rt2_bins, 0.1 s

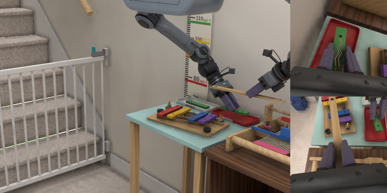R 322 -109 191, -11 72 -69, 99 15 0, 19. L 478 75 53, 7 -70 -71, -99 -10 0, 27. Base. Camera -933 -908 622, 64 71 -30, 74 -67 1

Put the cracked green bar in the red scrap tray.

0 128 128 128 128 128 128 255 128 128 121 128 128 128 255 128 128 128
